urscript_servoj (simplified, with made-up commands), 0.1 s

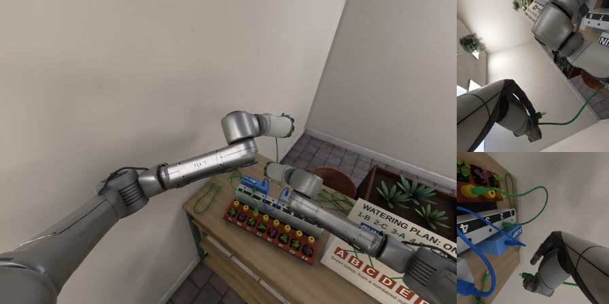R joints 25 41 -48 100 4 -34 -15, 704 -209 189, 73 -27 -63, 35 94 1, 16, tips 15 28 134, 16 74 135, 7 47 80, -11 43 71. L joints 57 17 -57 100 21 -40 -38, 699 -182 445, 90 -27 -34, 29 96 0, 0, tips 18 -39 122, 19 -61 124, 7 -49 68, -11 -47 60. Torso joints 911. Base. Head 0 42. Camera 140 -2 816, 74 0 -67, 0 -100 0
right: servoj([0.4343, 0.7179, -0.8448, 1.7375, 0.0758, -0.5971, -0.2556])
right: rq_move(215)
right: set_thumb([0.015, 0.028, 0.134])
right: set_index([0.016, 0.074, 0.135])
right: set_middle([0.007, 0.047, 0.080])
right: set_ring([-0.011, 0.043, 0.071])
left: servoj([0.9981, 0.3052, -0.9918, 1.7398, 0.3581, -0.7044, -0.6629])
left: rq_move(255)
left: set_thumb([0.018, -0.039, 0.122])
left: set_index([0.019, -0.061, 0.124])
left: set_middle([0.007, -0.049, 0.068])
left: set_ring([-0.011, -0.047, 0.060])
set_torso([0.911])
set_base([0.000, 0.000, 0.0000])
set_head([0.0010, 0.7328])

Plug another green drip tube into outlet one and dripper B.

right: servoj([0.4037, 0.6689, -0.7984, 1.6460, -0.0147, -0.4816, -0.2733])
right: set_index([0.017, 0.073, 0.135])
right: set_middle([0.006, 0.047, 0.080])
right: set_ring([-0.011, 0.043, 0.072])
left: set_thumb([0.019, -0.052, 0.116])
left: set_index([0.021, -0.050, 0.118])
set_base([0.000, 0.000, 0.0003])
set_head([-0.0016, 0.7328])
